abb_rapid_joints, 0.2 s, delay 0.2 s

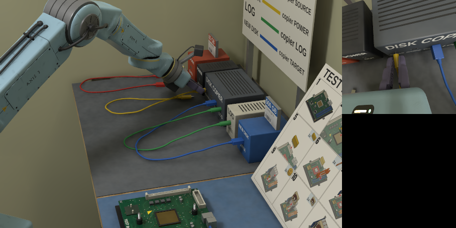R joints 22 55 12 75 -97 42 -87, 749 -283 50, 45 -63 -64, -81 -59 1, 10. Torso joints 487. Camera -571 -725 723, 82 33 -47, 36 -93 -1
MoveAbsJ [21.6,55.0,11.9,75.5,-96.8,42.3,-86.8], vmax, fine, tool0;
g_MoveTo 10.3;
Set_torso [487.3];

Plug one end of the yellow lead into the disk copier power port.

MoveAbsJ [22.4,56.6,12.0,72.4,-95.7,41.7,-89.0], vmax, fine, tool0;
g_MoveTo 0.1;
